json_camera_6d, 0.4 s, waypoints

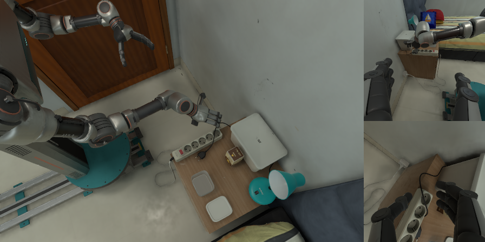R 145 1 1100, 65 32 69, 71 5 -70, 50, tips 0 -35 145, 23 33 146, 0 33 146, -23 33 146. L -199 -303 1034, 57 82 6, -81 58 -9, 126, tips 0 76 145, 23 -74 147, 0 -74 147, -23 -74 147. Base. Camera 1590, -5 -42 -91
{"right": {"position": [0.145, 0.001, 1.100], "rotation": [0.255, -0.947, 0.193, 0.711, 0.049, -0.701], "gripper": 0.050, "thumb": [0.000, -0.035, 0.145], "index": [0.023, 0.033, 0.146], "middle": [0.000, 0.033, 0.146], "ring": [-0.023, 0.033, 0.146]}, "left": {"position": [-0.199, -0.303, 1.034], "rotation": [0.103, -0.004, -0.995, -0.813, 0.576, -0.086], "gripper": 0.126, "thumb": [0.000, 0.076, 0.145], "index": [0.023, -0.074, 0.147], "middle": [0.000, -0.074, 0.147], "ring": [-0.023, -0.074, 0.147]}, "base": [0.000, 0.000, 0.000]}

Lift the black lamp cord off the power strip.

{"right": {"position": [0.164, 0.016, 1.133], "rotation": [0.255, -0.947, 0.195, 0.712, 0.048, -0.701], "gripper": 0.050, "thumb": [0.000, -0.035, 0.145], "index": [0.023, 0.033, 0.146], "middle": [0.000, 0.033, 0.146], "ring": [-0.023, 0.033, 0.146]}, "left": {"position": [-0.199, -0.303, 1.034], "rotation": [0.103, -0.004, -0.995, -0.813, 0.576, -0.087], "gripper": 0.126, "thumb": [0.000, 0.076, 0.145], "index": [0.023, -0.074, 0.147], "middle": [0.000, -0.074, 0.147], "ring": [-0.023, -0.074, 0.147]}, "base": [0.000, 0.000, 0.000]}
